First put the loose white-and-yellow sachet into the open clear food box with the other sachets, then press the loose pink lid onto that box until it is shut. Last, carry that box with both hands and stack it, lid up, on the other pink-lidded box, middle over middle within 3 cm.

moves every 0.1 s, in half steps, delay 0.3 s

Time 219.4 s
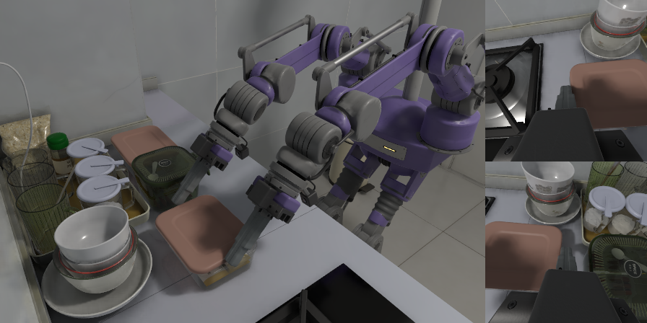C533 R469620392445572458442503581000e562567505 L498619353447574457441504580000e606555449

R517498494499498503500 L509502505501502502500
R511498495500498504500 L503506505503502505500
R508500494498500505500 L498508505502502508500
R506502493498500505500 L495508504502502508500
R505502496500498504500 L494506507
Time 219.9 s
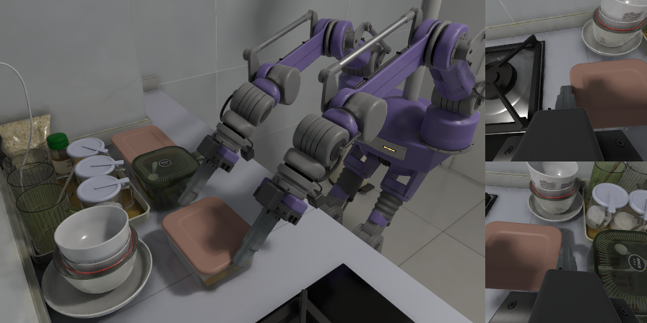C533 R472620392443571458441501581000e564563505 L501619353446573458441503580000e608552450

R505500496 L494504507502500504500
hold
hold
hold
R501498502 L502498499
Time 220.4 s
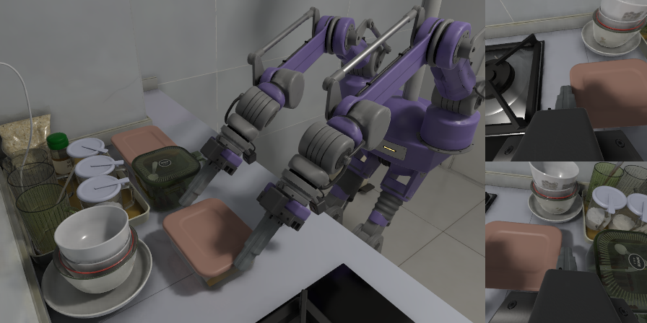C533 R473621392441569458442499581000e565563505 L501621353443571457440501580000e609551450

R496494506 L504494494
R496478506 L504478494
R501466497 L497466503
R516476477498498501500 L485476525
R526494461 L474494539
R523510468 L477510531500498500500
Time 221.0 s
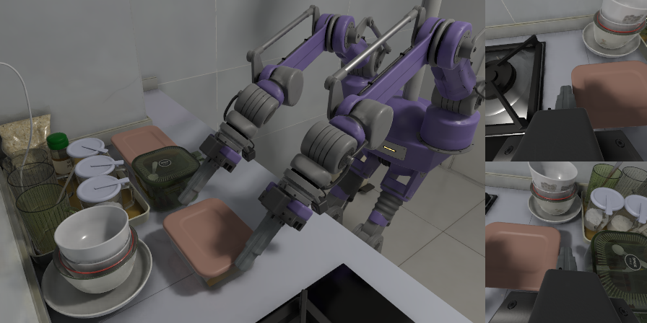C533 R472618393441569457441500581000e565561506 L502618352443571458441500581000e610550450

R512518483 L489520514
R504522494 L496522506
R502520499 L499520503
R500518500 L500518500
R497522499 L498522501
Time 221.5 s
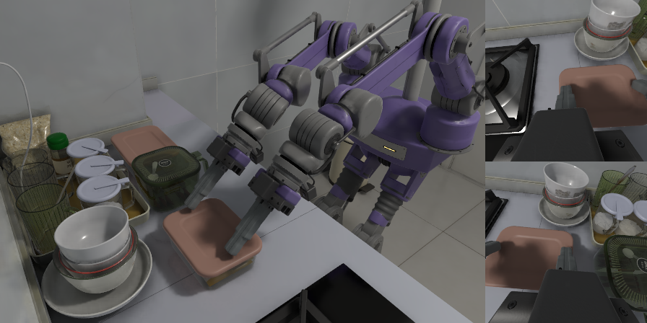C533 R477618386441568456440500580000e566566503 L497619358443571458440500580000e608550452

R494522496 L496522495
hold
hold
R493502494 L495502494
R493486494500502496500 L495486494
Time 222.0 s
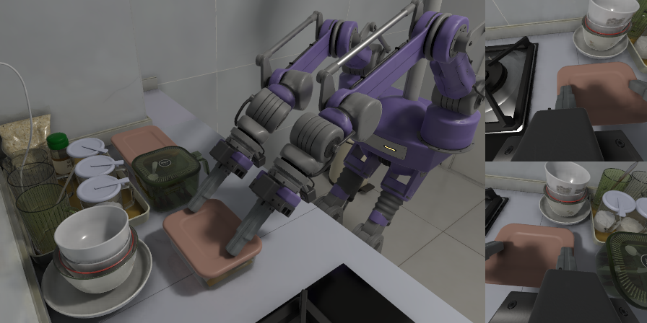C533 R478619387440567455440500580000e566565503 L498619359442569457440500580000e608549453

R496480495491502495500 L495480494507502506500
R501482502480504496500 L501482502514502516500
R503488501471508494500 L502486504521502521500
R501492497466510494500 L500492500522502525500
R499494498465510492500 L499494498523502527500
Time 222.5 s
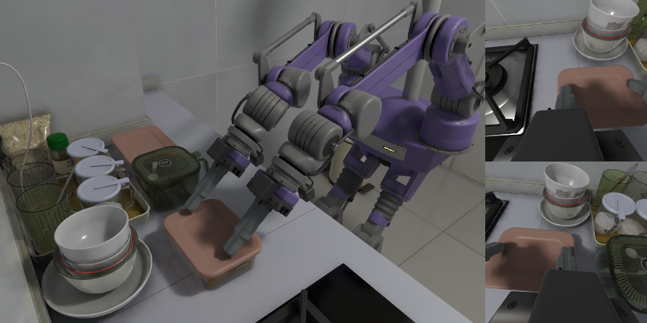C533 R477617386441566453441505581000e566562505 L497617358440570460441495580000e609549452

R500492500464508493500 L499492503524504529500
R500490500464508493500 L499490503524504529500
R501492497464508493540 L500490500526502528540
R498494496464510494540 L500492500526502528540
R497494499466510494540 L502492499523504527540
